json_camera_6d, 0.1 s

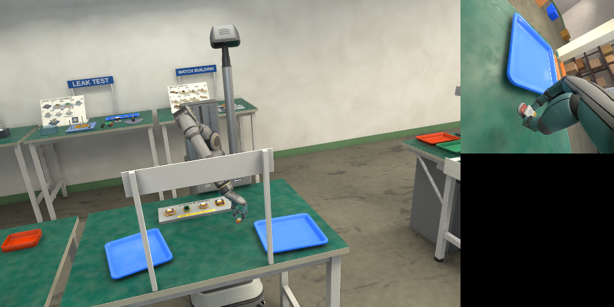R 36 261 1377, 0 98 17, 88 8 -47, 6, tips 13 26 105, 13 53 106, 5 37 58. Base. Camera 777, -9 -94 -34
{"arm": {"position": [0.036, 0.261, 1.377], "rotation": [0.478, -0.152, 0.865, 0.878, 0.084, -0.471], "gripper": 0.006, "thumb": [0.013, 0.026, 0.105], "index": [0.013, 0.053, 0.106], "middle": [0.005, 0.037, 0.058]}, "base": [0.000, 0.000, 0.000]}

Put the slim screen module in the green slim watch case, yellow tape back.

{"arm": {"position": [-0.028, 0.249, 1.425], "rotation": [0.301, -0.167, 0.939, 0.953, 0.014, -0.303], "gripper": 0.000, "thumb": [0.014, 0.031, 0.103], "index": [0.014, 0.047, 0.104], "middle": [0.005, 0.037, 0.058]}, "base": [0.000, 0.000, 0.000]}
